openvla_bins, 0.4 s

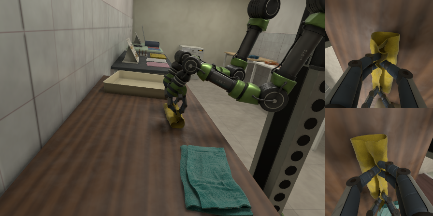R 63 -34 1071, 12 96 25, 99 -13 5, 0, tips 0 -6 147, 12 5 148, -12 3 147. L 76 17 952, 10 86 51, -99 11 1, 0, tips 0 7 146, 12 -3 147, -12 -4 148. Base. Camera 1249, 10 -92 -37

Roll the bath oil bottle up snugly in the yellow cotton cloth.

120 133 130 129 131 121 0 128 128 128 128 128 128 128 128 128 119 135 128 127 131 121 0 128 128 128 128 128 128 128 128 128 128 128 128
